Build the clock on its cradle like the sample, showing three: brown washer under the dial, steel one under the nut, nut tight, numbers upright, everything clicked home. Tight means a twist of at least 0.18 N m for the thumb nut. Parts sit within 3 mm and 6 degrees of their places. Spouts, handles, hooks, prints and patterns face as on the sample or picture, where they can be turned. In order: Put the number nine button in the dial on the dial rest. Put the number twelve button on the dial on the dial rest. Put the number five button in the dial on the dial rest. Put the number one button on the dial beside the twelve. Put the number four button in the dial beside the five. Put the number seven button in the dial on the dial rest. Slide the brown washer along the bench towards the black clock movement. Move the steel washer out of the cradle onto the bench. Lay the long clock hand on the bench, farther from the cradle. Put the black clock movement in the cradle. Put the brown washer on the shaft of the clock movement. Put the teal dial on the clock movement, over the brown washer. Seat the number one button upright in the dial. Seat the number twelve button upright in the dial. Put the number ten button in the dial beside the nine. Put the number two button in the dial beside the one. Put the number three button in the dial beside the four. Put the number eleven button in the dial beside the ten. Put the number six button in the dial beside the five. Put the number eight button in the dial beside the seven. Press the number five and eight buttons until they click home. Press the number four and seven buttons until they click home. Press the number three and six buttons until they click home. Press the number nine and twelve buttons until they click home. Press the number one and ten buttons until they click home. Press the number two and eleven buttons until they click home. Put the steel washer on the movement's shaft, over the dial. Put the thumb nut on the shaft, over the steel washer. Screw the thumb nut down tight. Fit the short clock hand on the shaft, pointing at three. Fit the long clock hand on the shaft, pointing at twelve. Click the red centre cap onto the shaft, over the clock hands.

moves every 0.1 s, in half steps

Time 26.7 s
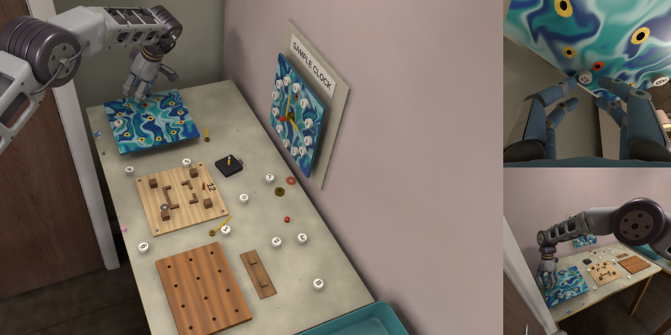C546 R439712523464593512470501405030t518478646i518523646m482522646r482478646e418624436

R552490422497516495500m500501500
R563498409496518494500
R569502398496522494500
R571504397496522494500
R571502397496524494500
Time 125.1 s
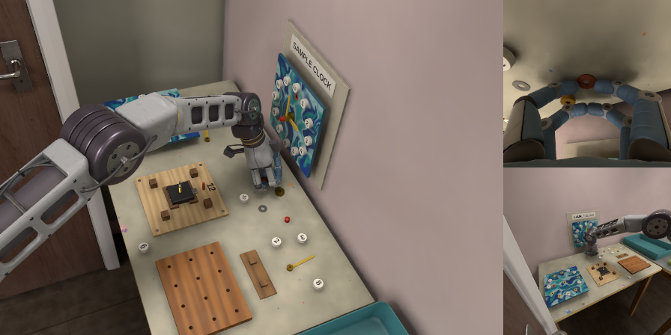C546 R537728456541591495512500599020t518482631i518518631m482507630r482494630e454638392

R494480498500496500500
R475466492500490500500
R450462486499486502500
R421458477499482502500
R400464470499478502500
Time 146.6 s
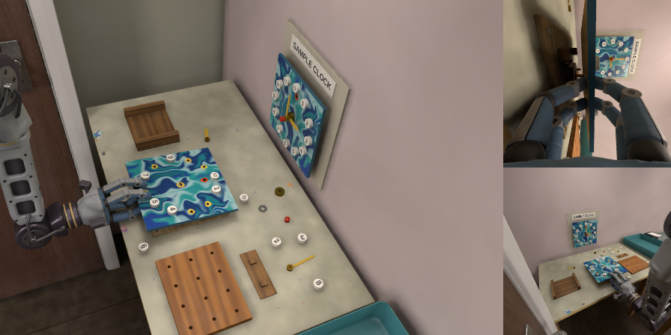C546 R457717431591501541500400501001t519495644i518512646m482512645r482495644e400623410

R500502500494502513500
R500502500494500513500t500521488m500454455r500535478
R500504500493500515500
R500504500493500515500t500523486i500455456m500455456r500536476
R500504500493500517500
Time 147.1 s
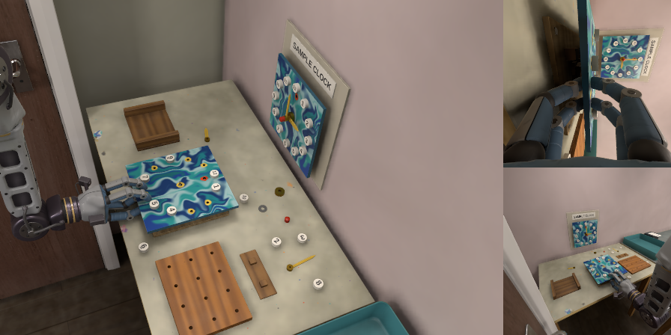C546 R457719431590514541512401507001t518493645i518510644m482510644r482493645e400616406

R500504500493500517500t500525485i500456458m500456458r500538475
R500504500493500517500
R500506500493500515500i500458461m500458461r500540473
R501506498493500517500t500527484r500541471
R500508500493500517500
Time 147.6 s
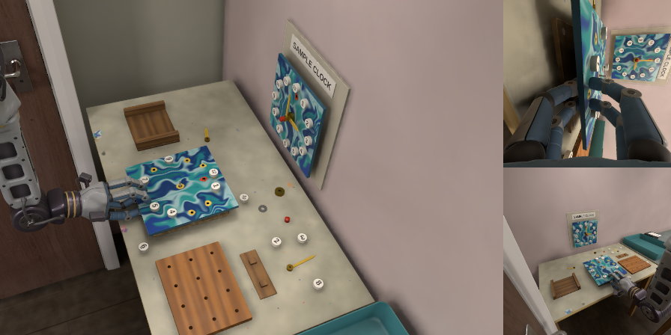C546 R457720431587529539526404513001t519491646i518508642m482508642r482491647e401609402

Rt500529483m500459463r500542469
hold
R500500500499500502500
Rt500529482i500459463m500460465r500543468
hold
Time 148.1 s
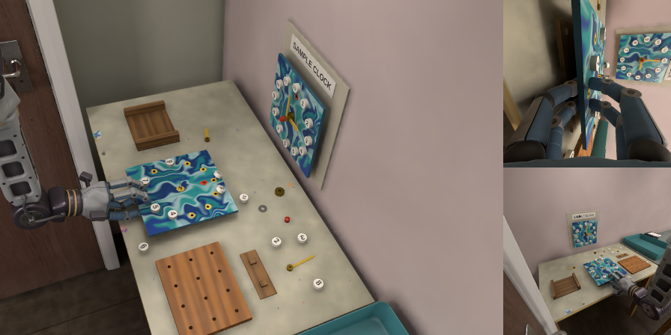C546 R457721431586532539529405514001t519491646i518508642m482508642r482491647e401606400

R500500500
hold
R500500500497500503500t500524487i500464472m500465473r500537476
R500504500494500511500t500518491i500470479m500471480r500530483
R500506500493500517500t500515493i500474483m500475484r500525487
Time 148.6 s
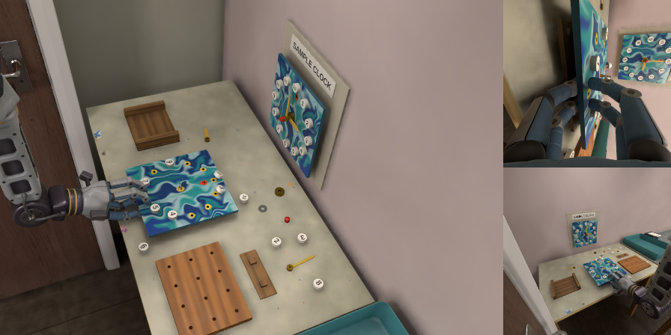C546 R457721431585536538533407516002t519490647i518508642m482508642r482490648e401605399

R502506501492500518500t500514493i500478486m500478487r500523488
R502504501494500513500t500508496i500488494m500489494r500513494
R500504500496500507500t500501499i500500501m500500501r500501499
Rt500501499i500501500
Rt500500499m500501500r500500499
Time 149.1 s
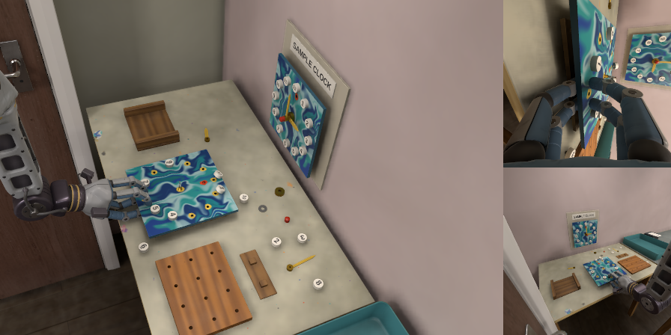C546 R457722431582543537539410519006t519488647i518510643m482510643r482489648e402601396

Ri500500499
Rt500499500i500501500m500501500r500499500
Rt500497500i500502500m500502500r500498500
Rt500498500
R498502499r500498500
R493502496r500497500
R485502493
R482500490
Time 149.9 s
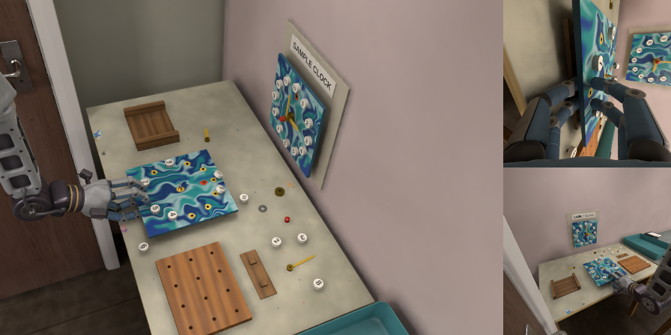C546 R455722430582544537540410519009t519487646i518513643m482512642r482486647e402601396

R478500489r500500501
R477500488t500498501i500499500m500499500
R476494490i500498500m500498500
R482484492t500499500
R485470493i500500501m500500501r500500499
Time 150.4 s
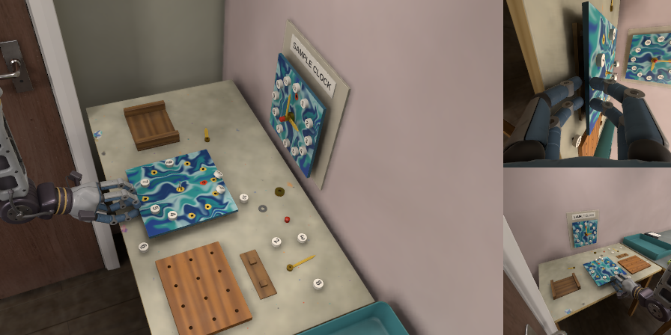C546 R450721428582544537539410519010t519485647i518511642m482511642r482486648e397599395

R489462494t500499500i500503503m500503503r500497499
R493466496t500499500i500504503m500504503r500497499
R496482499m500503503
Rr500499500
Ri500501501m500501501
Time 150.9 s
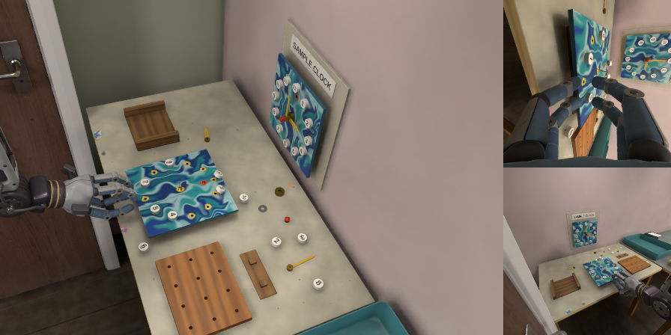C546 R448715427582544537539410519014t519484647i518515646m482515646r482484647e395594390

hold
R500498500r500501499
R500488500
R500472500
R502448501499500502500
R507436504496500505500
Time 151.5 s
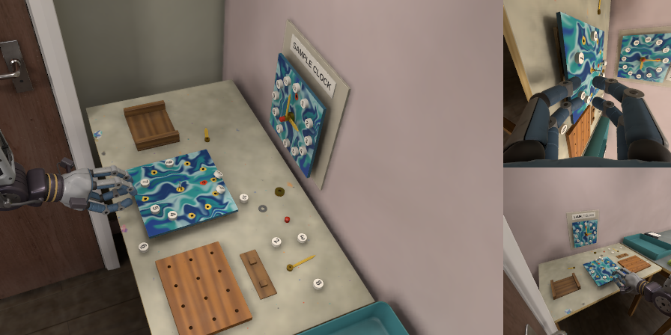C546 R448708427582544537540410519015t519484647i518516646m482515646r482485646e395589386

R522452518493494517500
R538484533487486527500
R546502546485478533500
R545504555486472531500
R544496558488468530500
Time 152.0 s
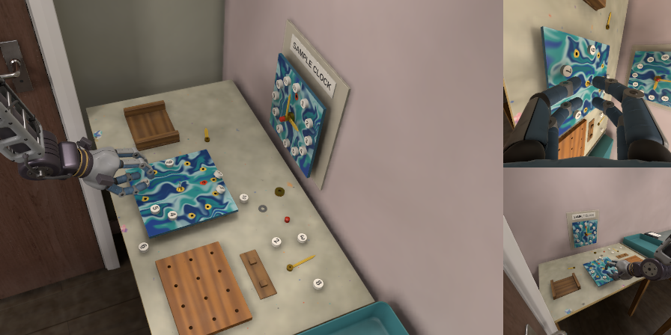C546 R457705437563565542554424536015t519484647i518516646m482515646r482485646e404579372

R544486560489464528500t500498500i500502500m500502500r500498500
R541476562488460523500t500495500i500505500m500506500r500494500
R540474557488456519500
R535476549489458515500
R531480535487462513500
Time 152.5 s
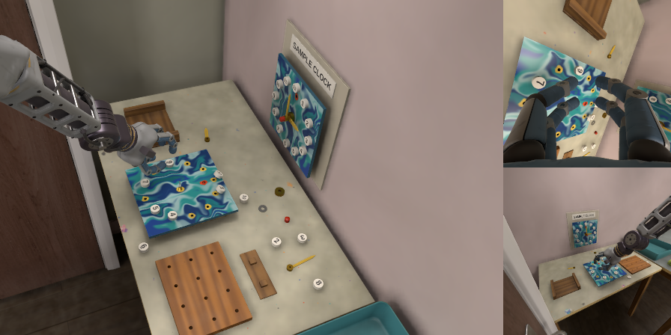C546 R467700450535579551549438562025t519479647i518520646m482521646r482479646e415578365

R528484530486462510500
R533486528484456510500
R536490524482450511500
R540496513479448512500
R542504501477448512500
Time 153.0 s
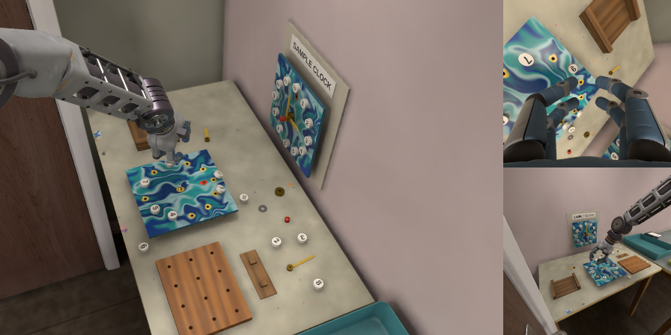C546 R474698455510588547528452583025t519479647i518520646m482521646r482479646e425583366

R545510491475448511500
R550514483475448511500
R554514476473448512500
R562510470473450512500
R569504468474452510500
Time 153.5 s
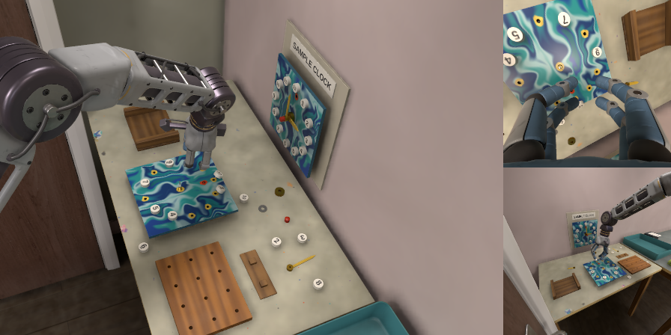C546 R488701448483596522487475596025t519479647i518520646m482521646r482479646e440596372

R579502465474454508500
R587500465475456505500
R585510471478462503500
R562534482487474502500
R539554491492486499500
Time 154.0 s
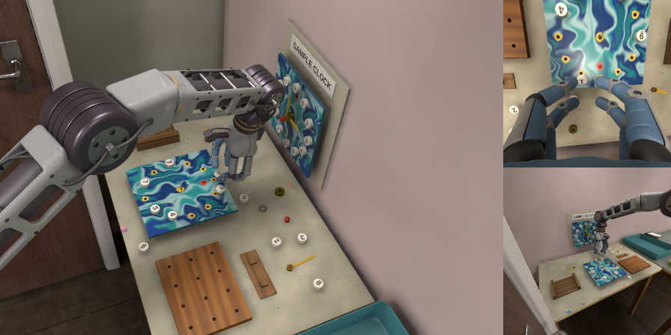C546 R506703441475597500459490591025t519479647i518520646m482521646r482479646e455617379

R516550497
R506532500
R499516502
hold
hold
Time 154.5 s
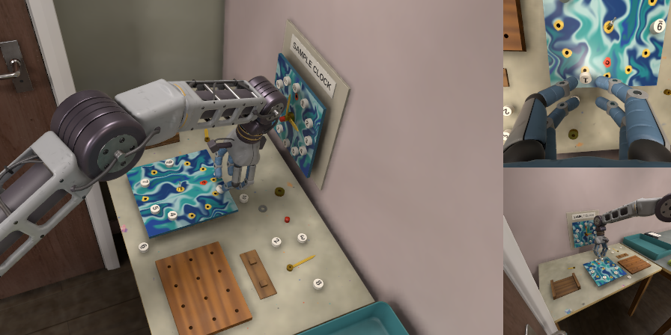C546 R508711440476597498457492590025t519479647i518520646m482521646r482479646e457622380

hold
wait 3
R500506500
R500514500
R501524498
R501528498
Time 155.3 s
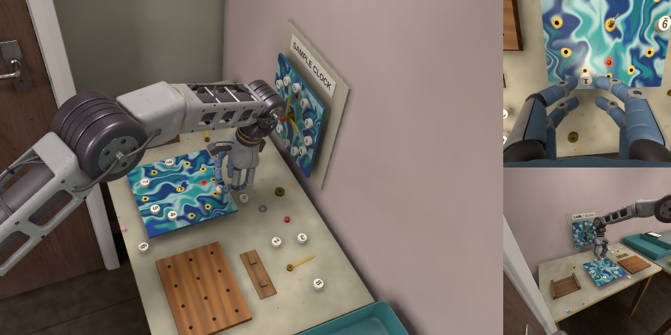C546 R508714440476597498457492590025t519479647i518520646m482521646r482479646e457623380

R500526500
R499520502t500502500i500499500m500499500r500501500
R500512500t500506500i500495500m500496500r500504500
R500506500
R500502500i500495500m500496500r500504500
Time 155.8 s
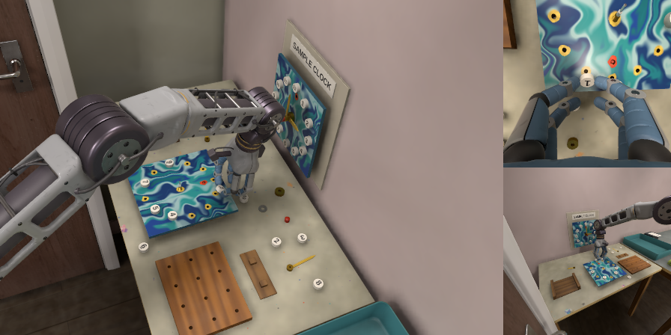C546 R508718440476597498457492590019t519483647i518518647m482518646r482482646e458624381

Rt500500499i500500499m500495500r500504500
Ri500500499r500504500
Rm500495500r500504500
Rm500495500r500504500
Ri500501500m500495500r500504500
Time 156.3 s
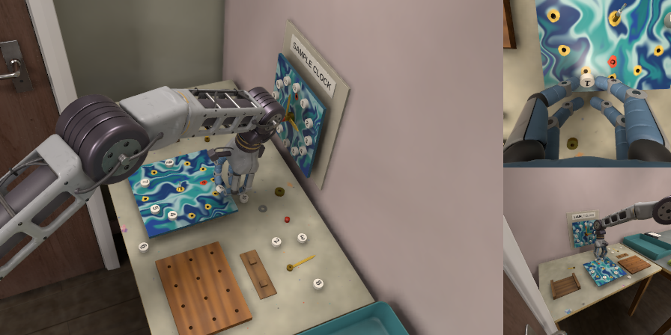C546 R508718440476597498457492590020t519483646i518519646m482511647r482487646e458625381

Rt500499500m500495500r500504500
Rm500495500r500504500
Rm500495500r500504500
Rr500504500
Rr500505500
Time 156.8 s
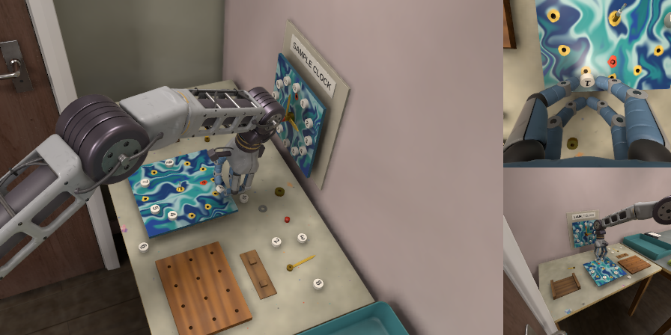C546 R508718440476597498457492590022t519482646i518520646m482506647r482492647e458625381

Rt500504499i500494498m500494497r500506497
Rt500501500i500499500m500498499r500502499
Rt500504501i500496501r500503500
Rt500503499i500496499m500494497r500507497
Rt500507497i500489496m500487494r500513494
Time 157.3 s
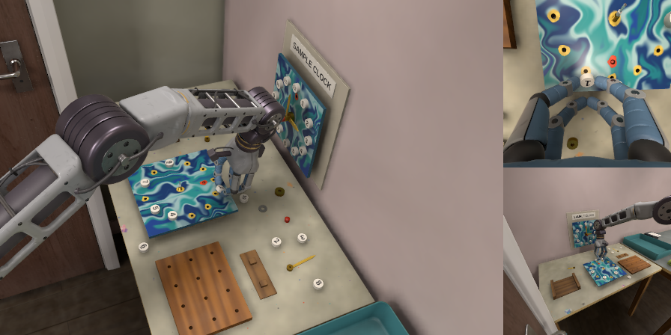C546 R508718440476597498457492590019t519484647i518518647m482506647r482493647e458624381

Rt500510495i500484493m500482491r500518491
hold
Rt500510496m500482491
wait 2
R498490499505500491500
R497478497508500482500
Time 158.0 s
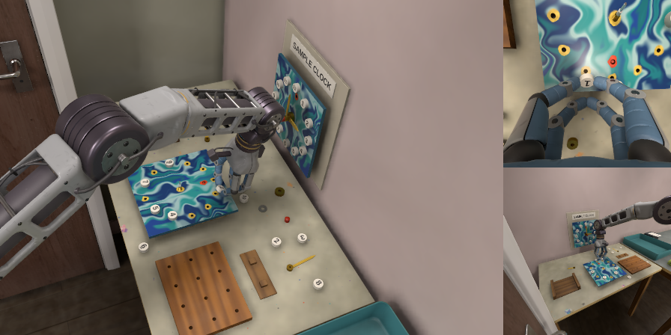C546 R508718440478598499457492590017t519484646i518517646m482505646r482494646e457623381

R489462494514498463500
R483460493519498449500
R474458489524498438500
R473472487524498438500
R477486488520498450500
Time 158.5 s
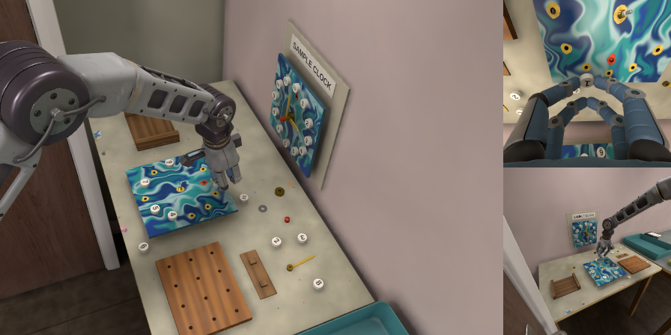C546 R505709439520597515453496588017t519484646i518517646m482505646r482494646e440595372

R485502495513498466500
R494510500507500483500
hold
hold
hold
hold
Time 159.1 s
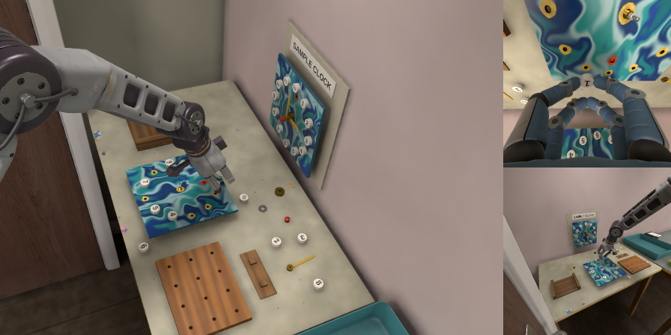C546 R503709439534592521452498588017t519484646i518517646m482505646r482494646e435591370

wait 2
R500502500502494501500
R501506498507484504500
R503510497511478506500
R505512497510484503500
R502512501
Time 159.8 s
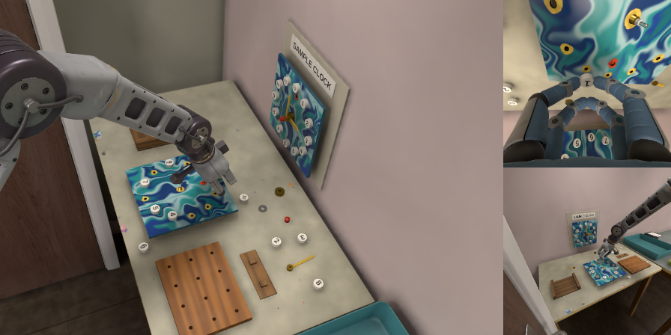C546 R503710438529591529443492582017t519484646i518517646m482505646r482494646e437591368

R500512500
R500512500
R500514500
R500514500
R500512500
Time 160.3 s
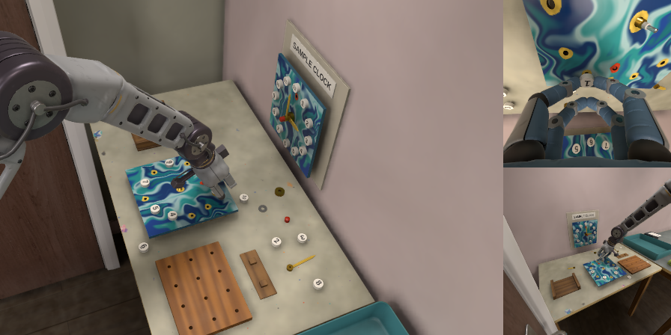C546 R503714439529591530442491581017t519484646i518517646m482505646r482494646e438592369

R500508500t500507497i500490496m500488494r500512494
R500506500t500502499i500497499m500496498r500504498
Rt500499500i500501500m500501500r500499500
hold
Rt500499500m500501500r500499500
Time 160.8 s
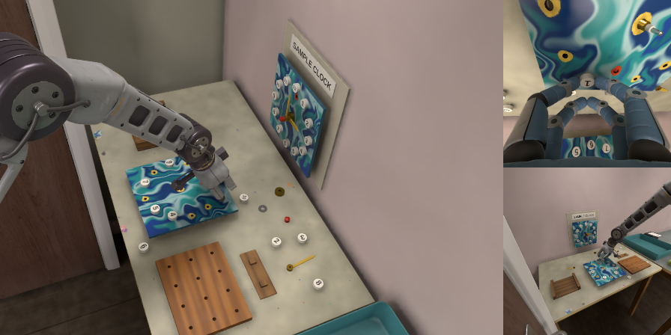C546 R503715439529591530442491581020t519483646i518519646m482507647r482492647e439593370

Rt500499500i500501500
Rt500496500i500503500m500503500r500497500
Rt500491500i500508500m500509500r500491500
Rt500490501m500512500r500488500
Rt500490501i500504501m500513500r500488500
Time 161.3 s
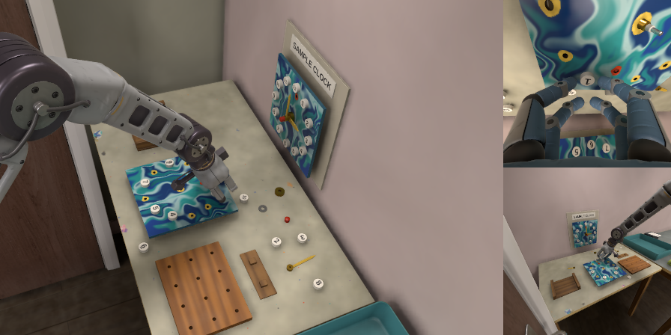C546 R503715439529591530442491581033t518476646i518525646m482514647r482485647e439593370

R500502500t500493501
Rt500494501i500498501
R500500500i500497500
hold
Ri500498500
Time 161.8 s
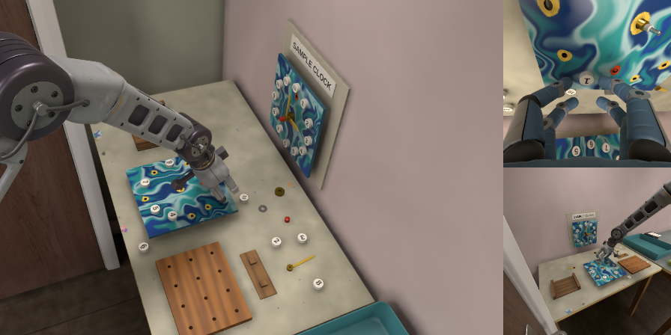C546 R503715439529591530442492581037t518471646i518524647m482522647r482478647e439593370

Rt500499501
Ri500499500
Rt500500501
Rt500501500
hold
R500500500t500501500
Rt500502500
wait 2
R502492501496498505500
R503482505492494510500
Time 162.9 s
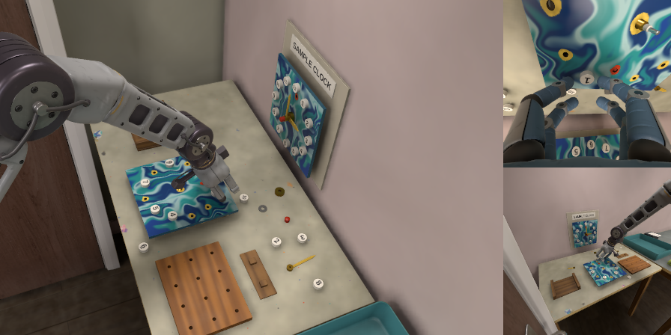C546 R503714439527592529442492581034t518473647i518523647m482523647r482477647e439593370

R505476518485490520500t500501500
R504476533479484531500t500502500
R508480547474480540500t500503500
R508484553474478542500
R508492553476478541500t500503500
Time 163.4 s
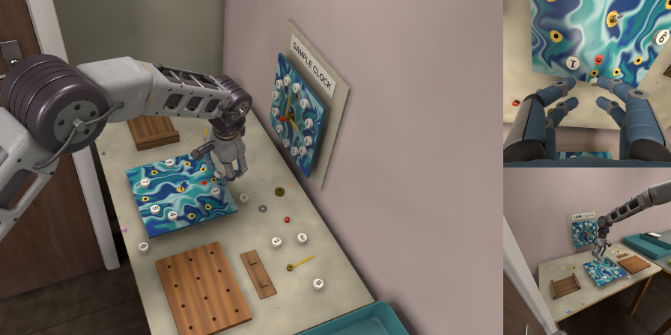C546 R504709448496599512433488573031t518476647i518523647m482523647r482477647e446604376

R505496544479480537500
R505502535484484535500
R505510525487488527500
R502514513492492518500
R500510506
